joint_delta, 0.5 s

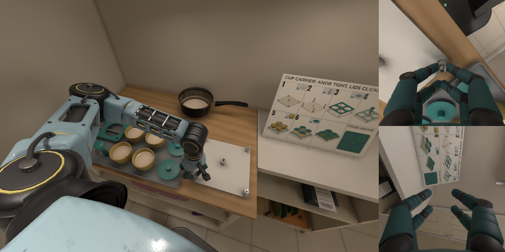R joints -34 29 31 135 49 -31 -7, 471 -375 630, 98 8 -20, 20 2 98, 36, tips 19 -26 131, 19 26 131, -19 26 131, -19 -26 131. L joints 74 54 -99 129 68 -80 47, 335 158 460, 0 0 -100, -86 51 0, 8, tips 19 13 129, 19 -12 130, -19 -7 129, -19 3 129. Torso joints 714. Base. Head 32 49. Camera 119 41 1011, 56 34 -75, 52 -85 0

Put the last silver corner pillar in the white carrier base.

R500500500500500500500499t500500500i500500500m500500500r500500500 L492496495493490507500507t500505501i500495500m500495500r500505500 B500500500
